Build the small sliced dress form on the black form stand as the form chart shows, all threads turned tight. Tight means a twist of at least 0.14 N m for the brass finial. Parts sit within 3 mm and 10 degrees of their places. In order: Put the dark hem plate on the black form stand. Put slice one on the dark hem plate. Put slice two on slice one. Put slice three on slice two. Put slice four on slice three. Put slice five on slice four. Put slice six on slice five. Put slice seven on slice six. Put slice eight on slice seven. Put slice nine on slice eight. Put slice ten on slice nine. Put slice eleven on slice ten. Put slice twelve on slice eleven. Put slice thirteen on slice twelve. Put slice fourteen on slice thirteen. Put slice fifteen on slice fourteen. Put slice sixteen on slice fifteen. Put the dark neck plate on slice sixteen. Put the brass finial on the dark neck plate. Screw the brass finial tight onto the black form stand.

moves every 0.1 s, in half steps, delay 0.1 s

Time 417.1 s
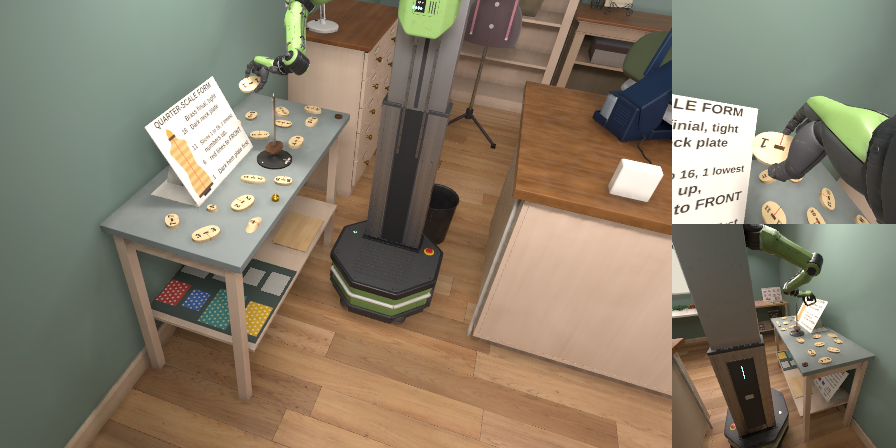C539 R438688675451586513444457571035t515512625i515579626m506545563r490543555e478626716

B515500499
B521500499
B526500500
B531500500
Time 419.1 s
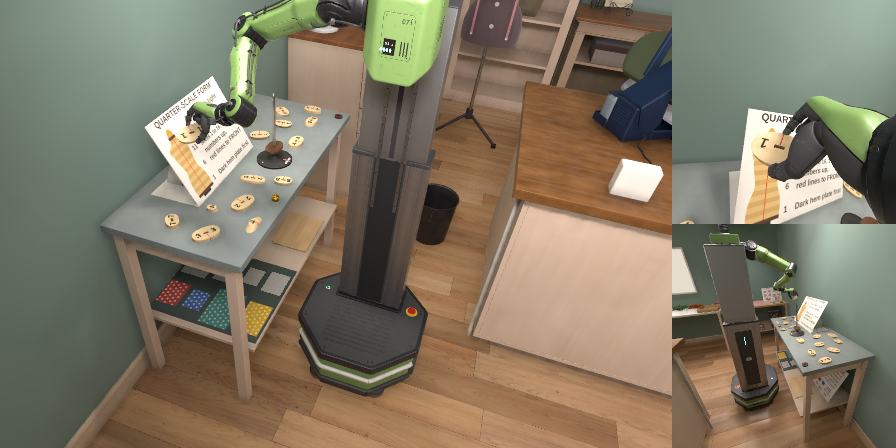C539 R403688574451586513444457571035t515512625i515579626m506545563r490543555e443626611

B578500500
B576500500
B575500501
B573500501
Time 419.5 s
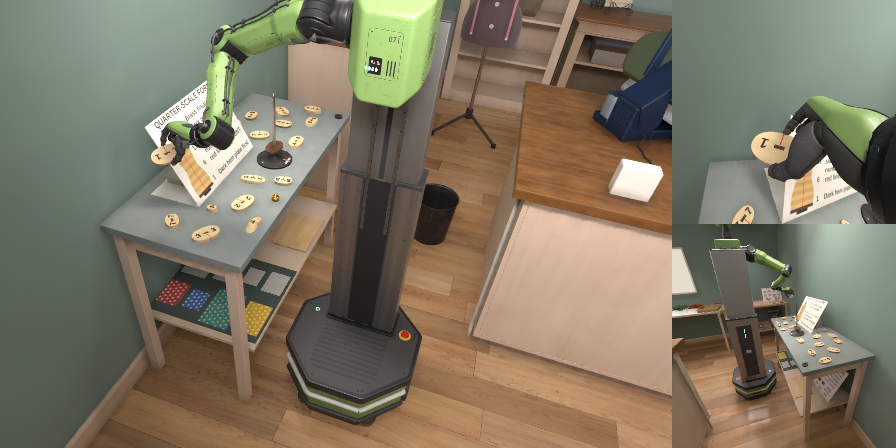C539 R393688544451586513444457571035t515512625i515579626m506545563r490543555e433626581

B571500500
B568500500
B565500500
B562500500
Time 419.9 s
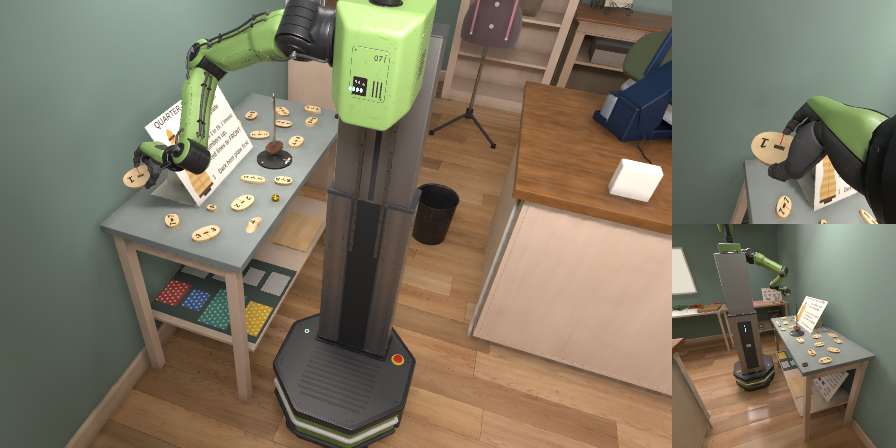C539 R384688516451586513444457571035t515512625i515579626m506545563r490543555e424626554

B558500500
B554500500
B549500500
B544500500
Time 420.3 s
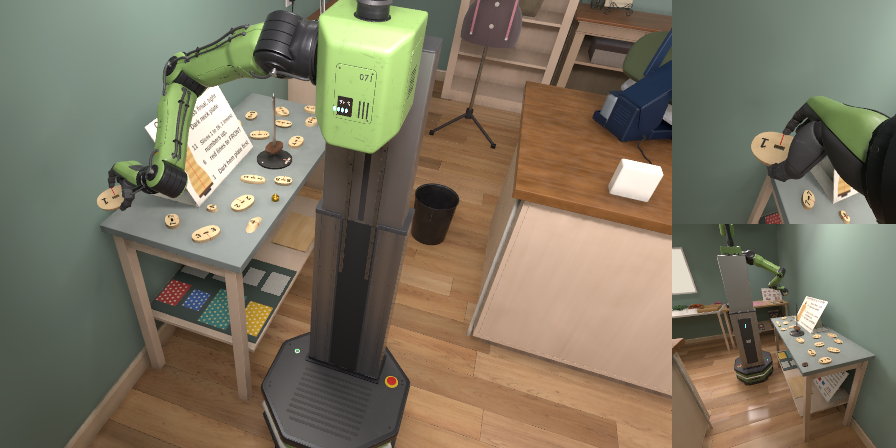C539 R376688493451586513444457571035t515512625i515579626m506545563r490543555e417626532

B539500500
B534500500
B529500500
B523500501
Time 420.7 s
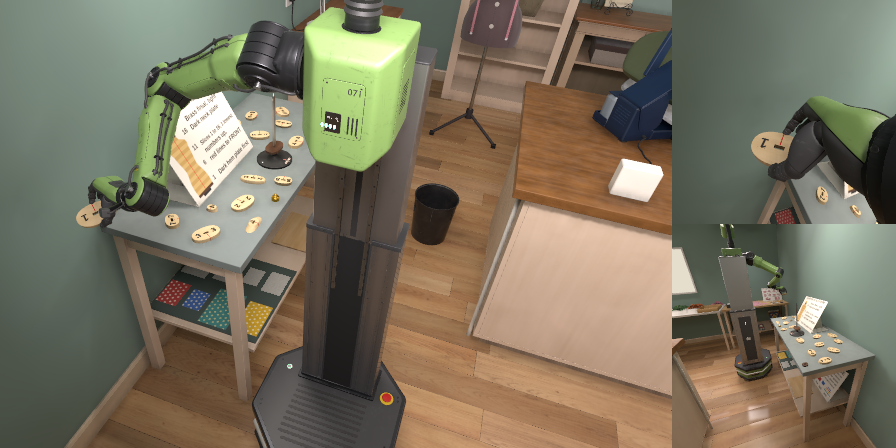C539 R371688478451586514444457571035t515512625i515579626m506545563r490543555e412626518

B517500501
B511500500
B506500500
hold
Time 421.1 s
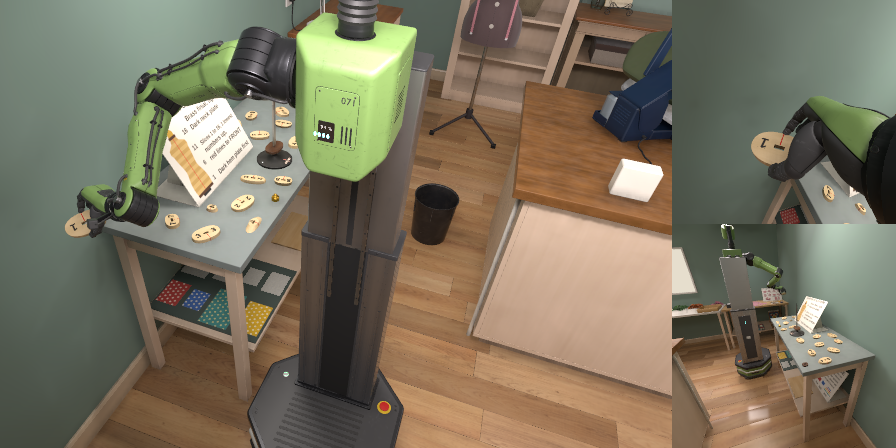C539 R369688472451586513444457571035t515512625i515579626m506545563r490543555e410626513

hold
hold
B500500497
B500500491
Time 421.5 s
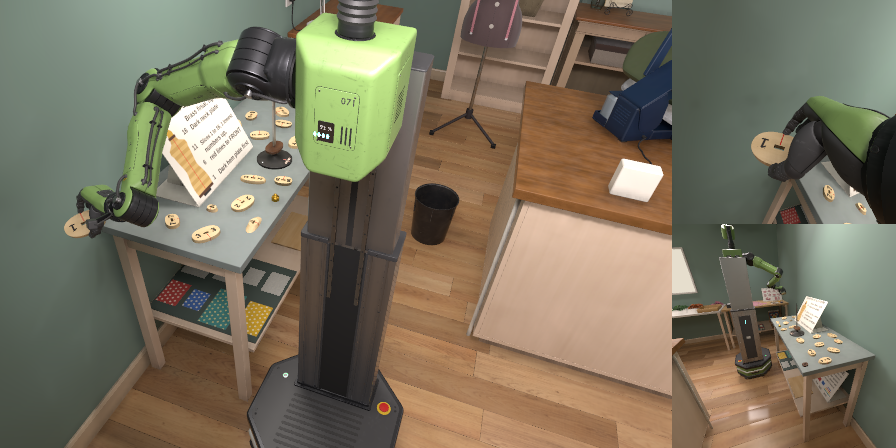C539 R369688472451586513444457571035t515512625i515579626m506545563r490543555e410626513

B500500483
B500500474
R501500503 B500500465
R501500503 B500500457
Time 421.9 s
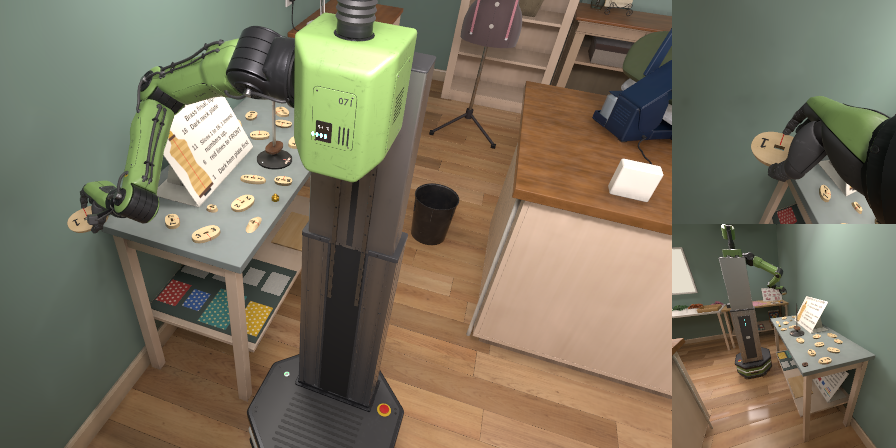C539 R370688480452586516448457574035t515512625i515579626m506545563r490543555e413626521

B500500450
B500500444
B500500438
R501500503 B500500432
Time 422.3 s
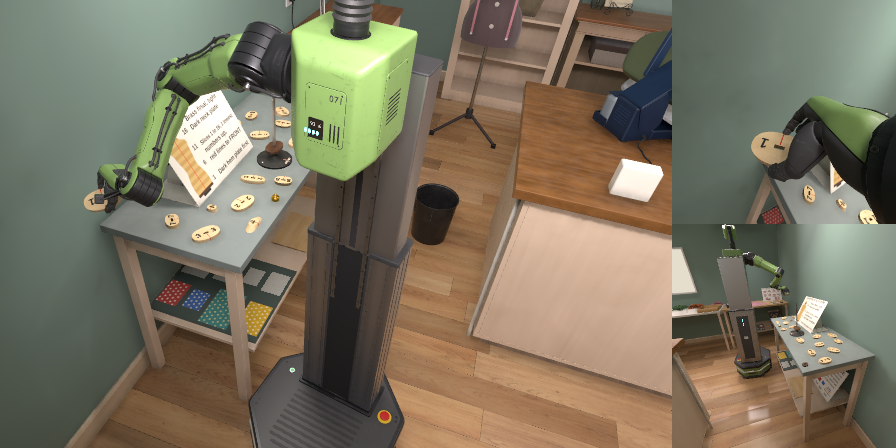C539 R372688502454586523460457581035t515512625i515579626m506545563r490543555e422626537

B500500426
B500500422
B500500419
B500500417
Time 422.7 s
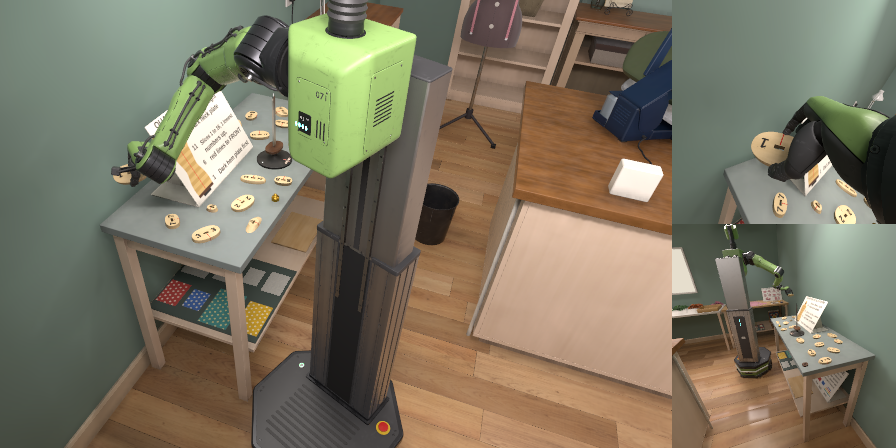C539 R382688533460586532478457587035t515512625i515579626m506545563r490543555e438626556

B500500413
B500500413
B500500412
B500500413
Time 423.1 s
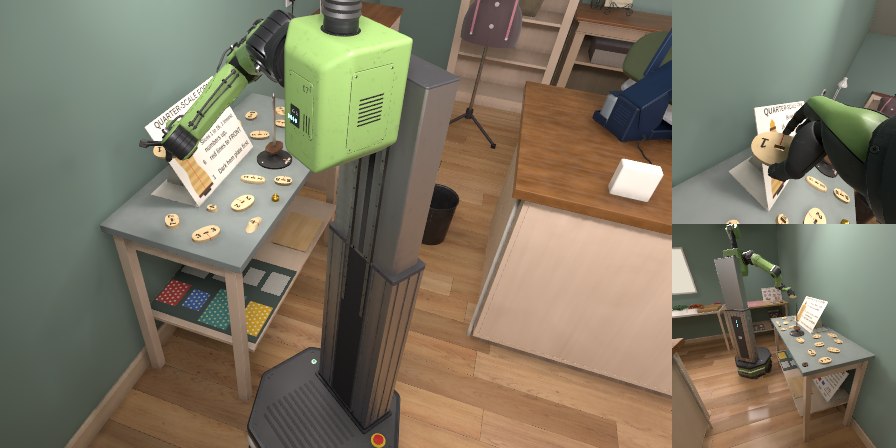C539 R400688565469586541500457590035t515512625i515579626m506545563r490543555e461626574

B500500414
B500500416
B500500420
B500500423
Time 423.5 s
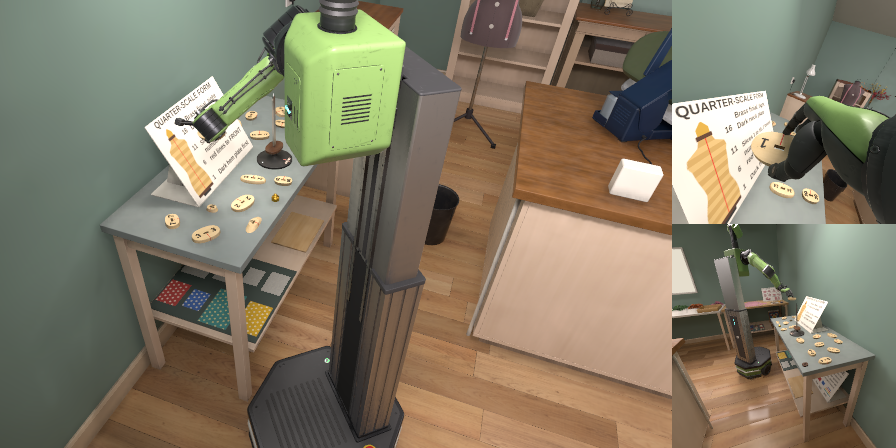C539 R426688591480586547522457588035t515512625i515579626m506545563r490543555e487626585

B500500428
B500500433
B500500439
B500500446
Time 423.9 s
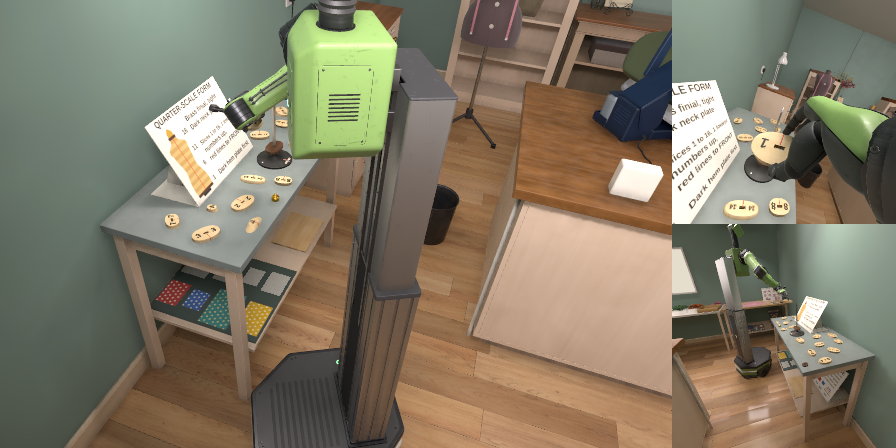C539 R452688607490586550539457581035t515512625i515579626m506545563r490543555e509626589

B500500453
R498498499 B500500461
B500500468
B500500476
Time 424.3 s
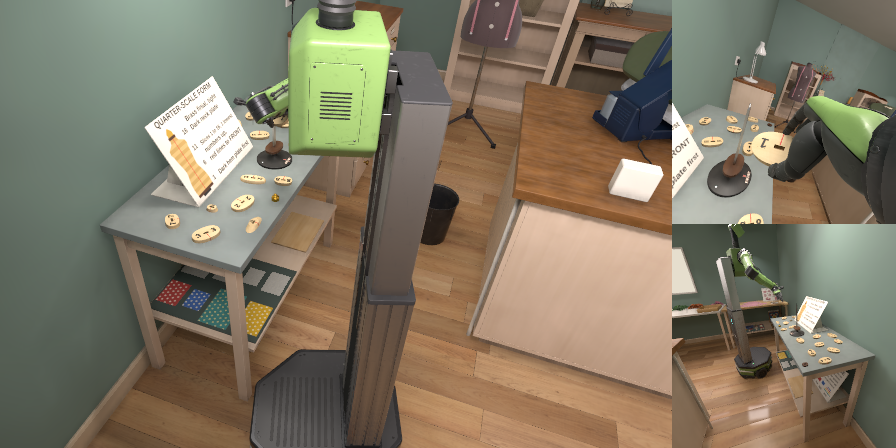C539 R470688615497586551549457576035t515512625i515579626m506545563r490543555e523626589

R498498499 B500500485
R496498499 B500500494
hold
hold
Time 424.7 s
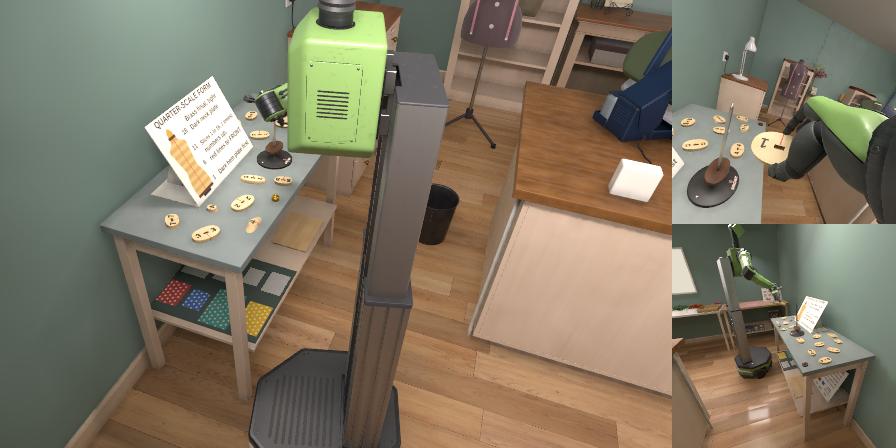C539 R475688616499586551552457574035t515512625i515579626m506545563r490543555e526626589

hold
hold
R485494516504506506500
R470490533509514510500
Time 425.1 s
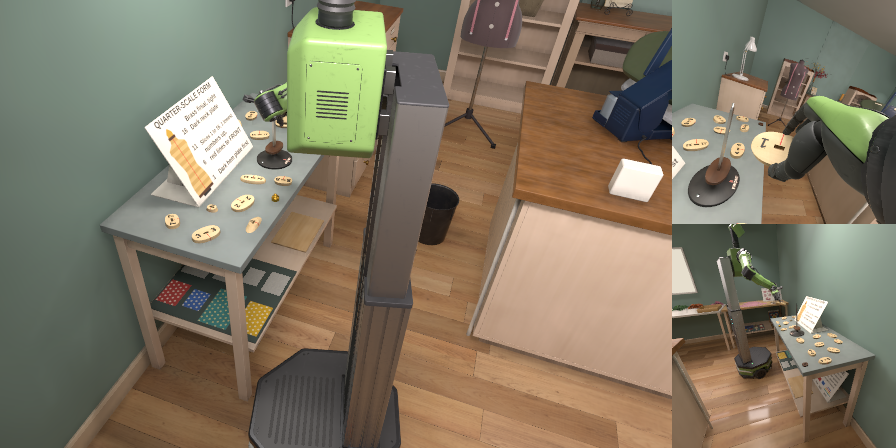C539 R474688616499586551552457574035t515512625i515579626m506545563r490543555e525627589

R457484550511522515500
R453480559512526518500
R454476564512528518500
R459476561510530519500
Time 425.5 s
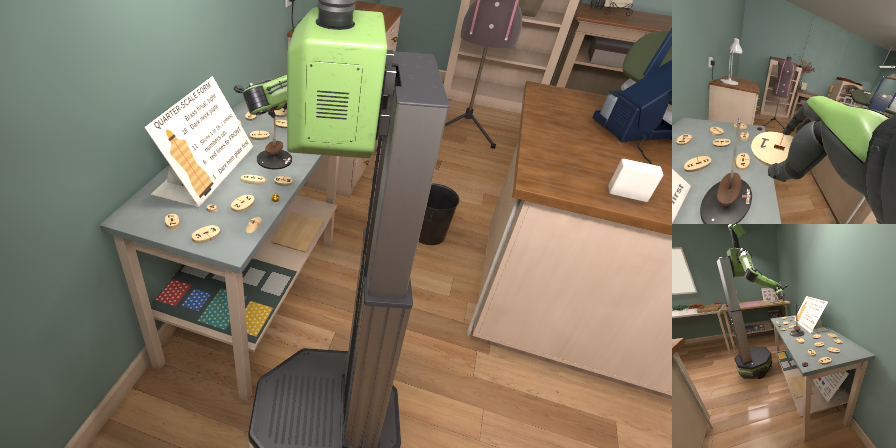C539 R465684627498581558568459561035t515512625i515579626m506545563r490543555e516632588

R465476557510532519500
R469476557508532518500
R475478554506530517500
R478480551505532519500
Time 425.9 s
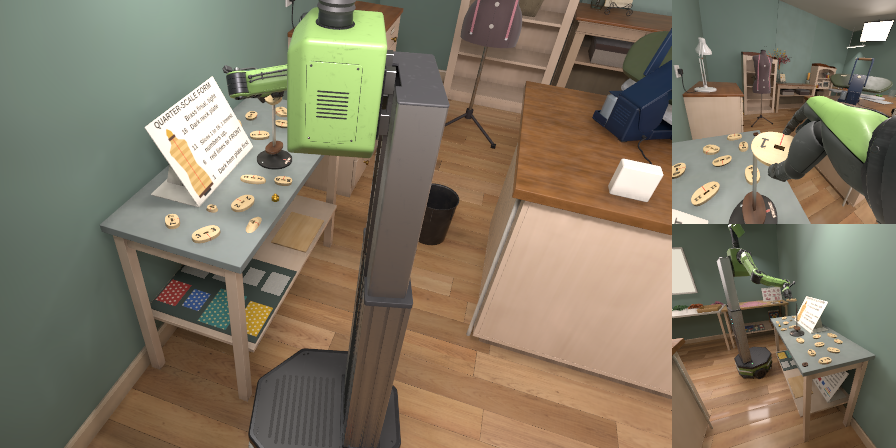C539 R458679640502578562585466541035t515512625i515579626m506545563r490543555e505635587

R484484545504532519500
R488486542502532518500
R492490538500532517500
R496492533498534516500
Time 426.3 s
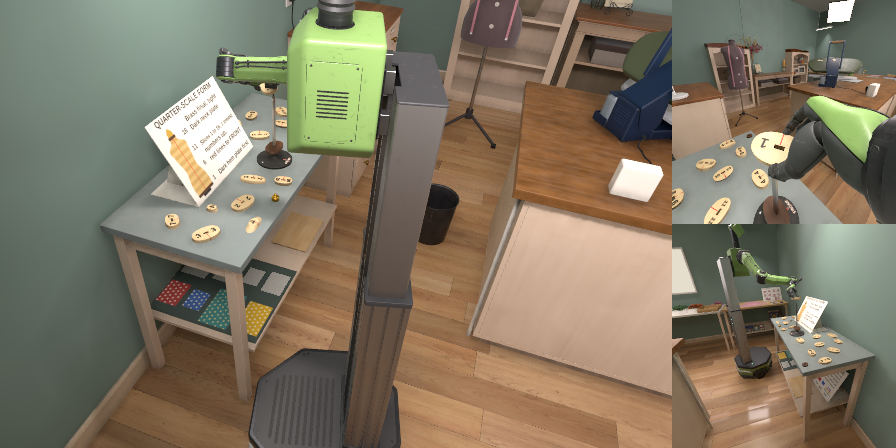C539 R455676649506578563595477519035t515512625i515579626m506545563r490543555e493635586

R498496527496534516500
R499500523494532515500
R504506517494532515500
R507510509492532514500
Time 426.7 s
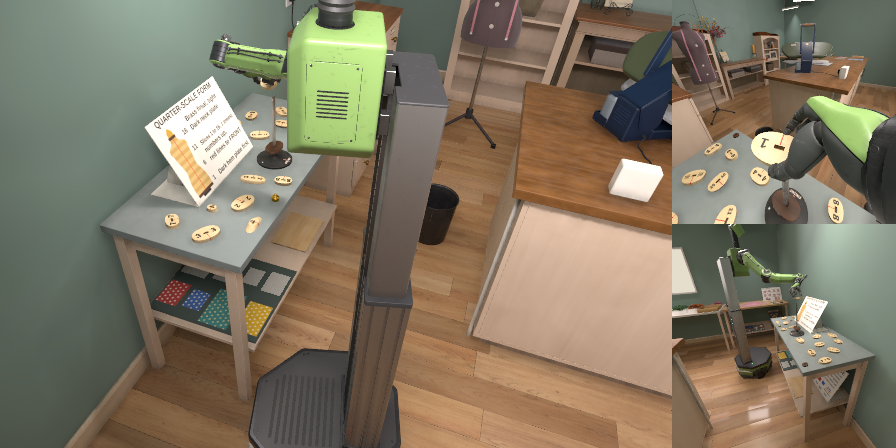C539 R455676655512581558599488496035t515512625i515579626m506545563r490543555e481633586

R510514502490534513500
R510516497489532511500
R511516494490526509500
R510514491492518505500
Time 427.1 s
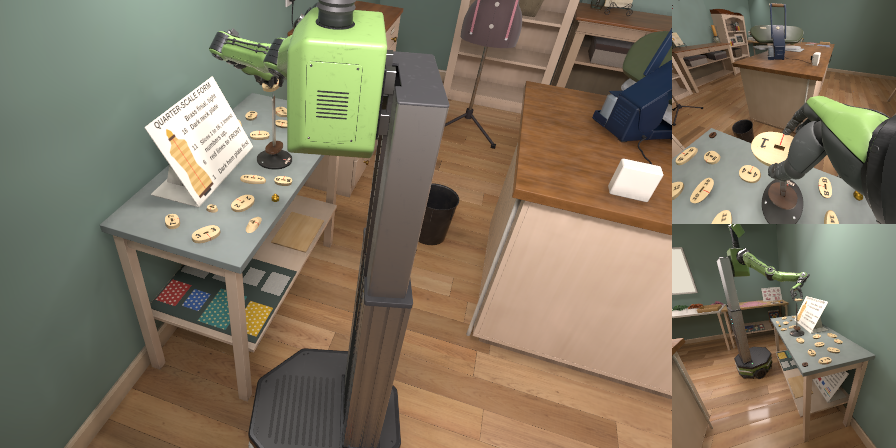C539 R457680655518586548596495474035t515512625i515579626m506545563r490543555e471628585

R507508494495510502500
R501504496
hold
hold
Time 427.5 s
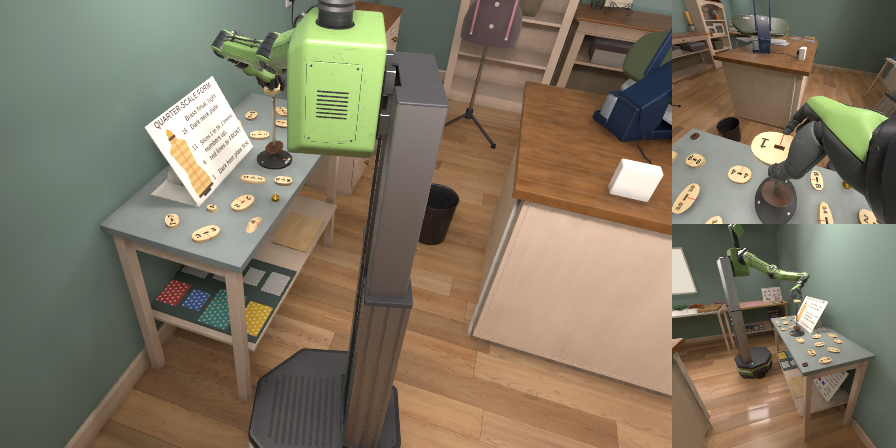C539 R458682654519588544595496468035t515512625i515579626m506545563r490543555e469626585

hold
R500504500502500501500
R501508498
R501512498
R501512498
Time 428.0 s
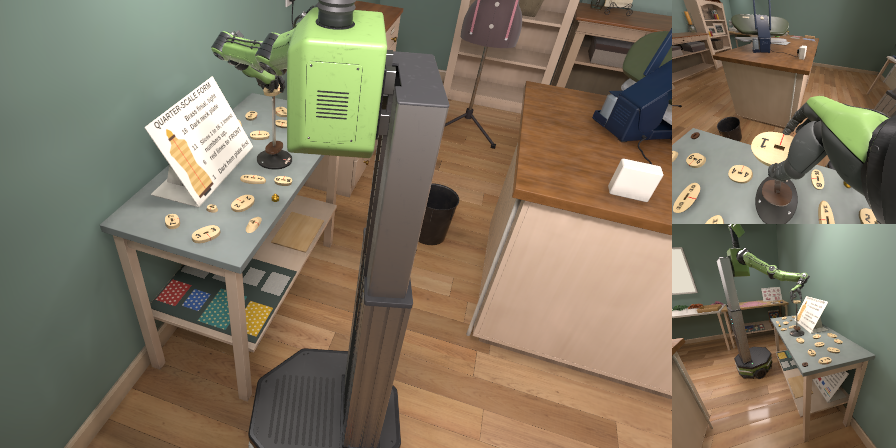C539 R458683654519587545595497468035t515512625i515579626m506545563r490543555e469627584

R500510500
R500508500501500503500e498502499
R500506500
R501506498
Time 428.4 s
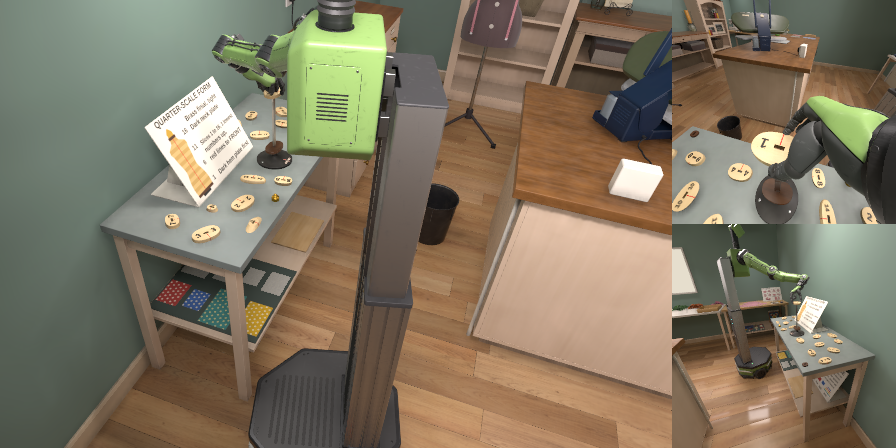C539 R458685654518587546595498468035t515512625i515579626m506545563r490543555e468627584

R501510498
R500508500
R500510500
R498510499501500503500
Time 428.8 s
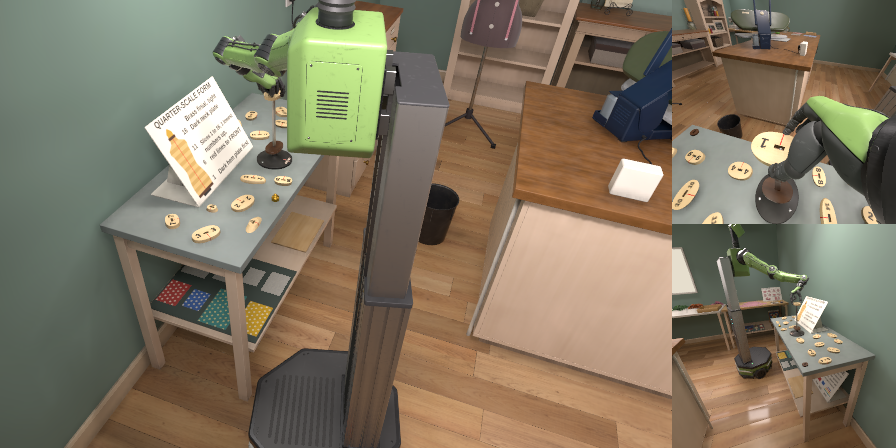C539 R459687654517587546595498468035t515512625i515579626m506545563r490543555e468627584

R500510500
R501510498
R501510498500498500500
R500510500499498502500
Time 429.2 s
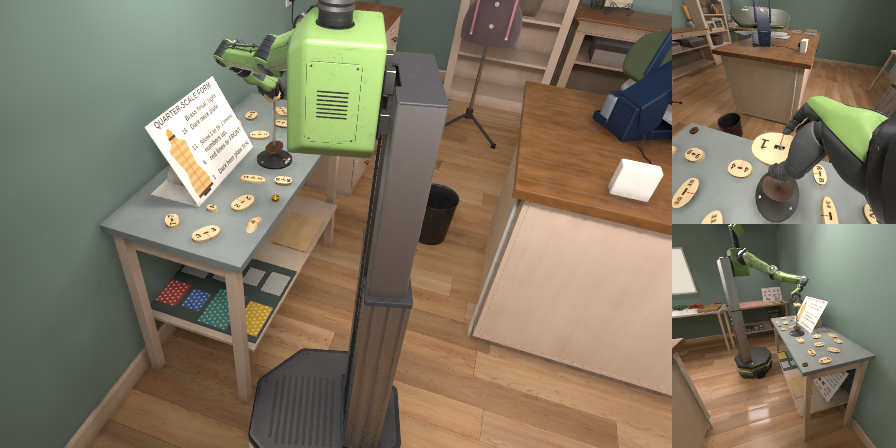C539 R459689653516587546595499468035t515512625i515579626m506545563r490543555e467628583

hold
hold
hold
R500504500
R500510500e502512501
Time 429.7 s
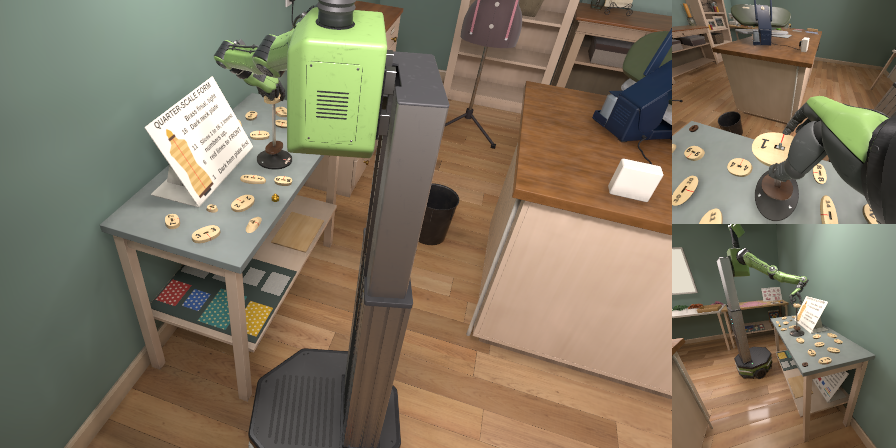C539 R458690654515588546595500469035t515512625i515579626m506545563r490543555e467628583

R500522500e502524501
R499534502e502536501
R499544502e500544500
R499552502e500548500
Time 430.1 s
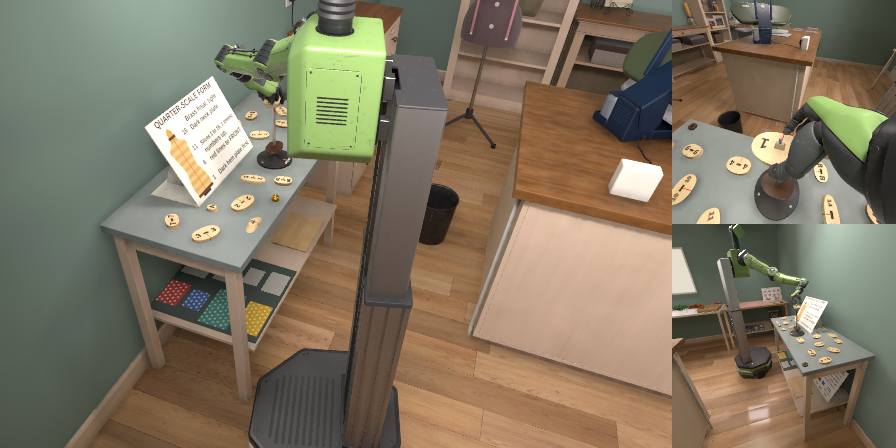C539 R458696653515588546595500469035t515512625i515579626m506545563r490543555e467634583

R499558502e499550497
R499556502e501550498
R499552502e501548498
R499548502e500548500
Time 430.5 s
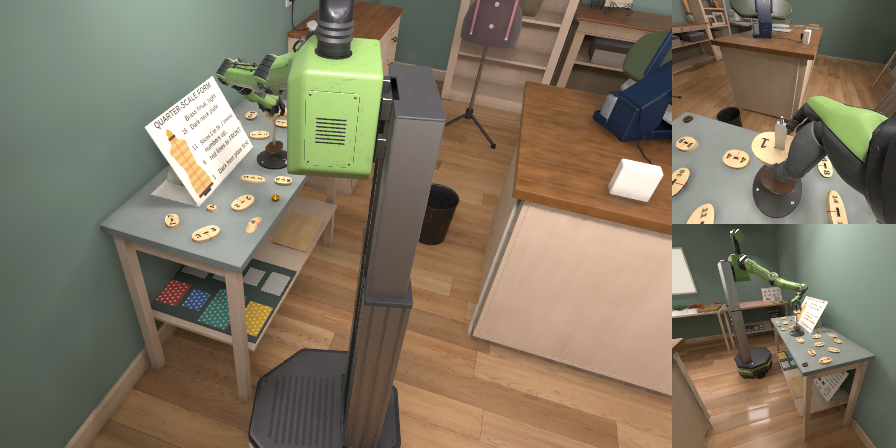C539 R458707653515587546595500469035t515512625i515579626m506545563r490543555e467644583

R499546502e502548501
R499548502e500548500
R499548502e500548500
R499550502e500548500
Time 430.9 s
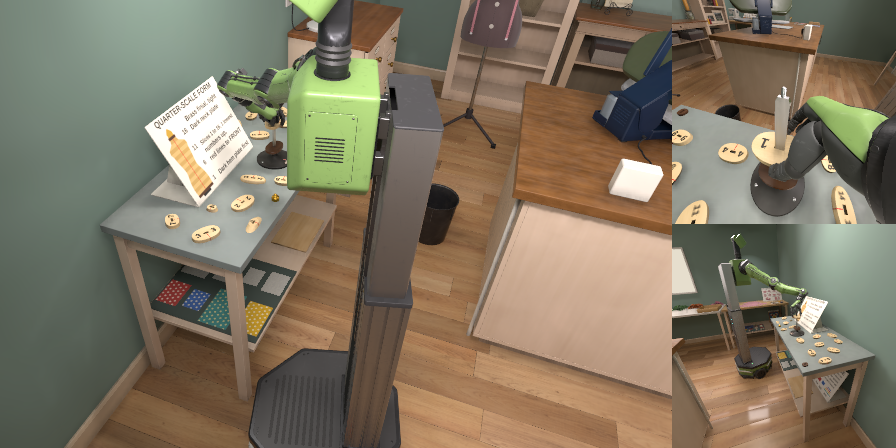C539 R458717653515587546595500469035t515512625i515579626m506545563r490543555e467654583

R499548502e502548501
R499550502e500548500
R499548502e502548501
R499548502e500548500
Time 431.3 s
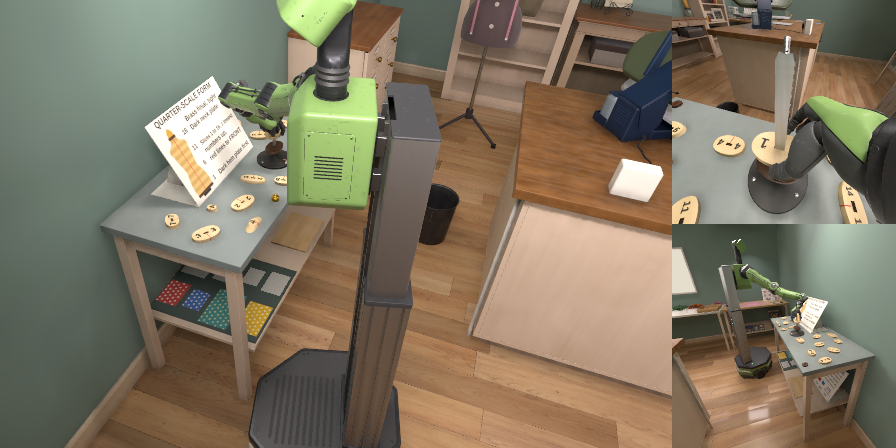C539 R458727653515587546595500469035t515512625i515579626m506545563r490543555e467664583

R499546502e502548501
R499542502e502546501
R499534502e504544501
R500522500e502530501
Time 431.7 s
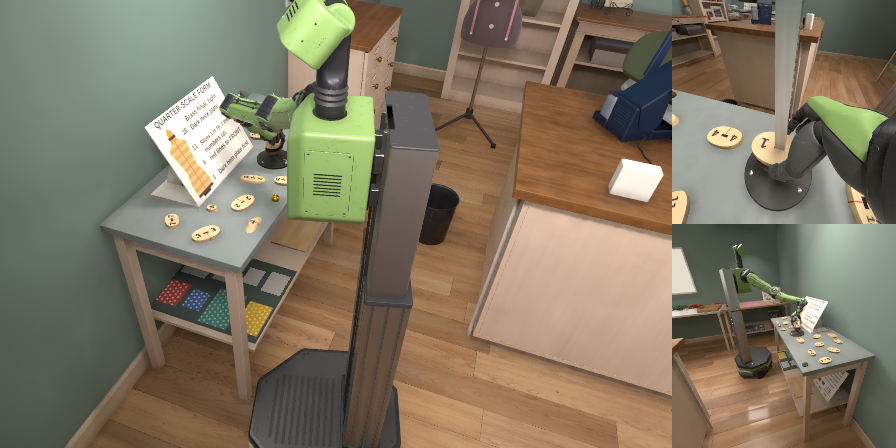C539 R458736654515588546595500469035t515512625i515579626m506545563r490543555e467674583

hold
hold
R502504501
hold
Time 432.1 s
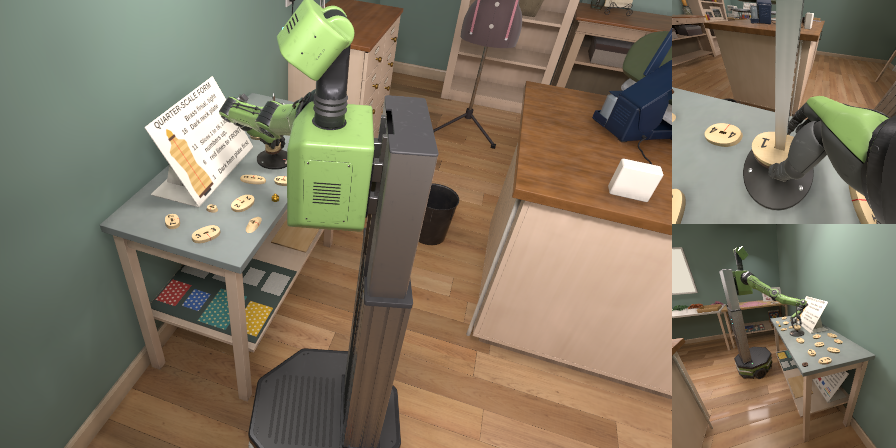C539 R458738654515587546595500469035t515512625i515579626m506545563r490543555e467675583

hold
R500500500
hold
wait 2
R502502501502500501500t501507499i500492499
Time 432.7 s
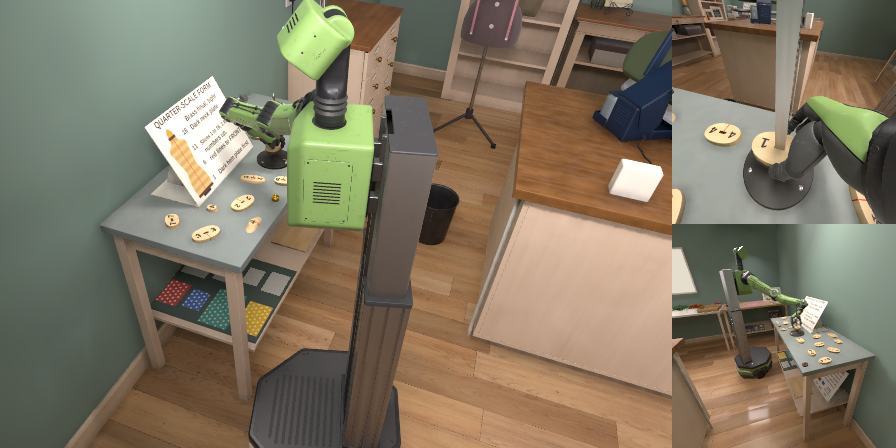C539 R458737653516588546595500468035t515512625i515579626m506545563r490543555e467675583

R502504501t500501500i500499500
Rt500499500i500501500
R501498498498500499500t500498500i500503500
R497484492497502497500t500497500i500504500
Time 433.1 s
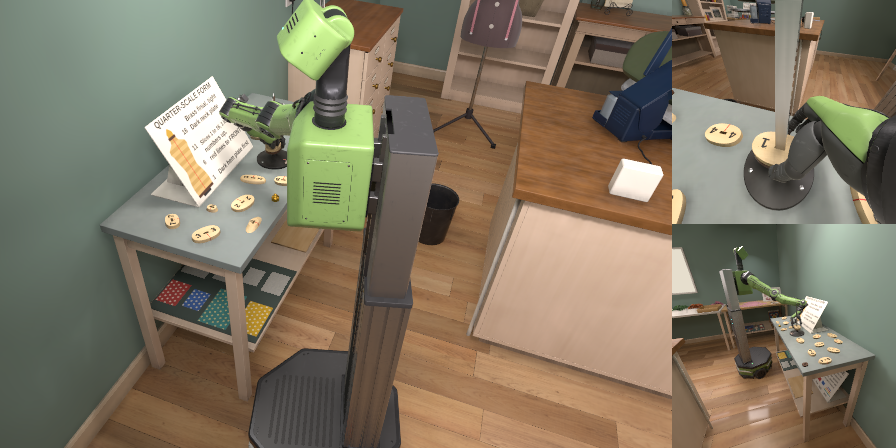C539 R459738654516587546595500468038t514510624i515581626m506545563r490543555e467675583

R489466483498504493500t500494500i500507500m500499502r500499502
R472454472498500493500t501490500i501511500m500499505r500499505
R457454466498492495500m500498507r500499505
R446472468496480499500m500499507r500499505
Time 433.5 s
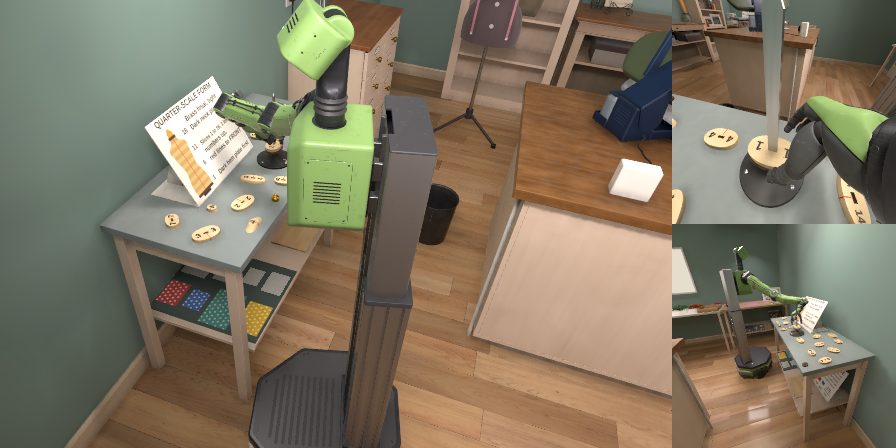C539 R453729649519587545595495469051t515502625i515592626m506544568r490542559e469677583

R442492473497470503500t500499500i500501500m500500506r500499505
R450504480497466503500r500499505
R461504489499464502500
R471502497502462501500m500500501r500499502
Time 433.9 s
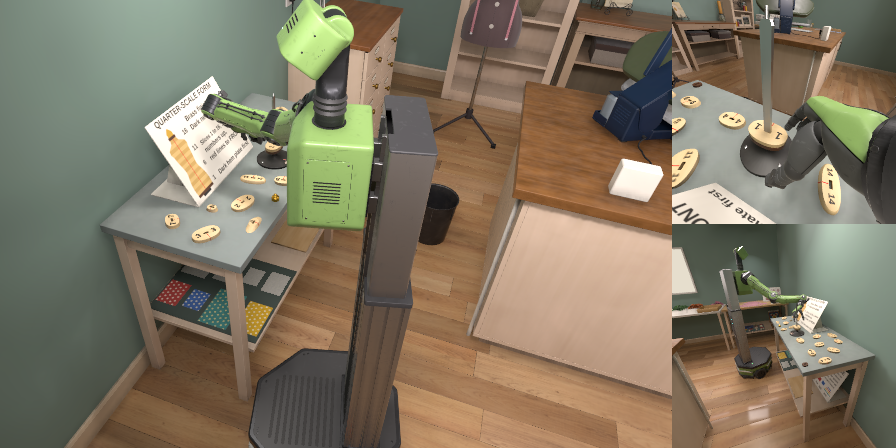C539 R443729645507588546600496492053t515500625i515593626m506544574r490541565e472682581

R478500502503462499500
R483496504503464497500
R488494504505466498500
R490496503505472498500
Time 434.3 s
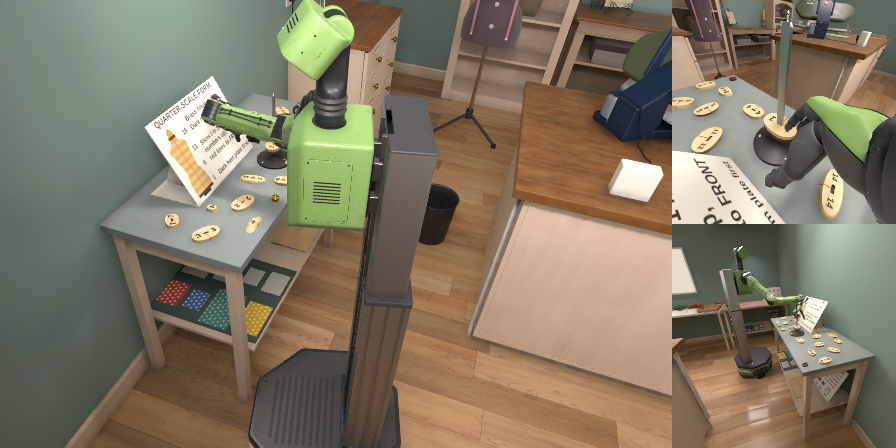C539 R438728645496587549598494518053t515500625i515593626m506543574r490540566e479685582

R493496502503480497500
R497498501501488498500
hold
R500500500500500500500
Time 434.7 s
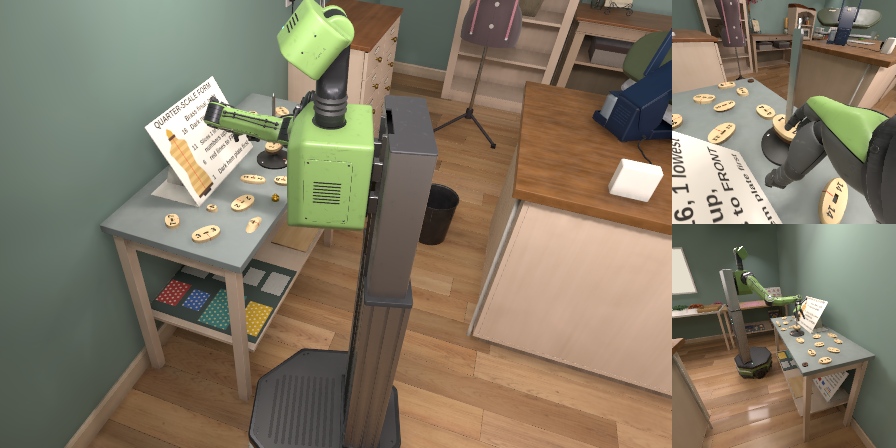C539 R438728646492586550596493528053t515500625i515593626m506543574r490540566e482686582

hold
hold
R501490498e500490500
R501474498e500474500
R500458500e500460500
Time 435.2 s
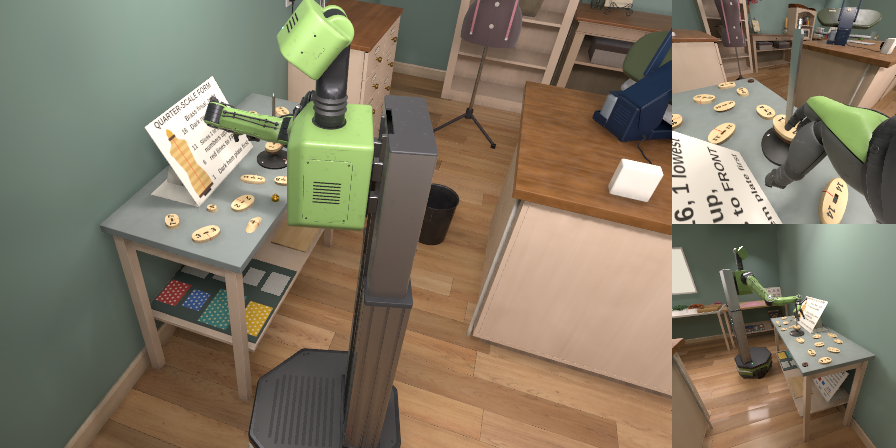C539 R437726646492586550596493527053t515500625i515593626m506543574r490540566e482683582

R500448500e499454502
R501444498e501452503
R501448498e502452501
R503456499e500454500
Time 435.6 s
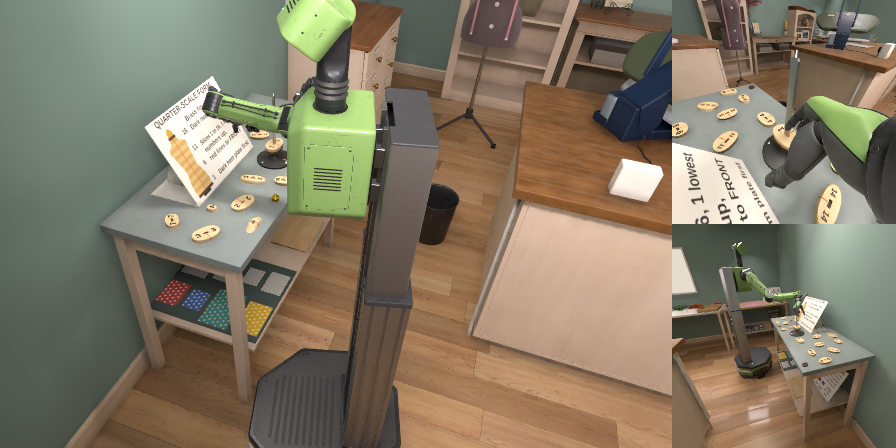C539 R437715645493586550596493527053t515500625i515593626m506543574r490540566e482673583

R502470501e501462498
hold
hold
hold
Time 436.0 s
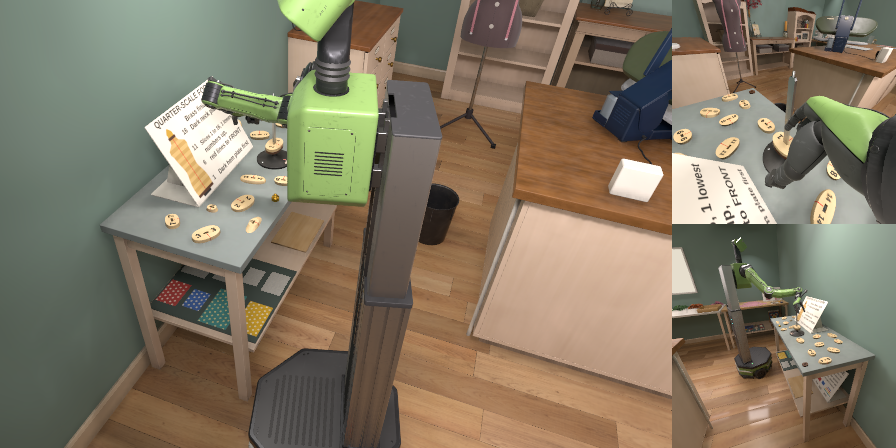C539 R438711646492586550596493527053t515500625i515593626m506543574r490540566e482668582

R498498499
hold
R498500499500496500500
R494510500500488500500
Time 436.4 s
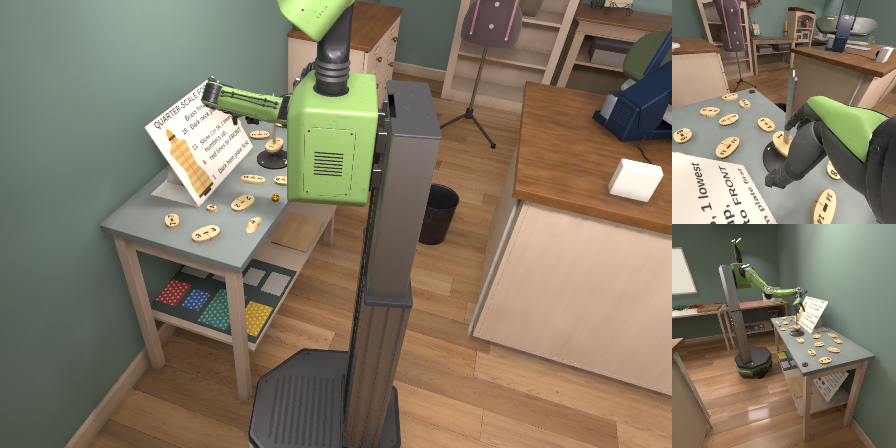C539 R437711645492586550596493527053t515500625i515593626m506543574r490540566e482669582

R487518499502478501500
R482526497502470501500
R481530495502464501500
R479532492500460500500
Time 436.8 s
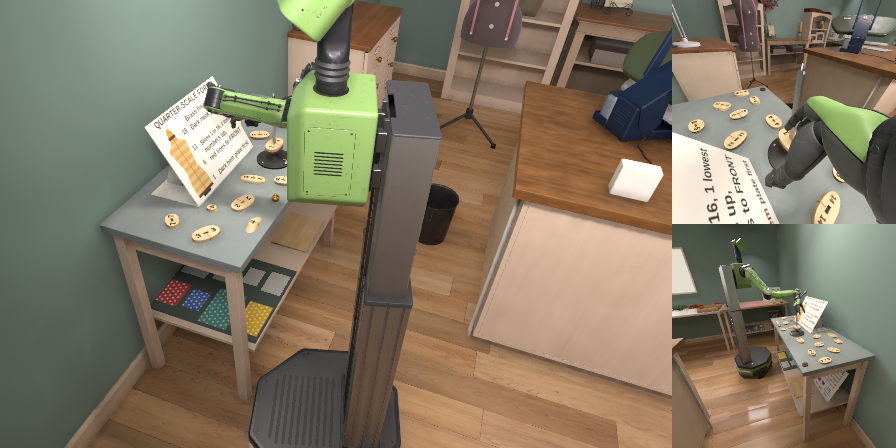C539 R434715645484586549590493543053t515500625i515593626m506543574r490540566e488671582

R479530492501460498500
R478530489501460498500
R480528486500460500500
R481528482500460500500
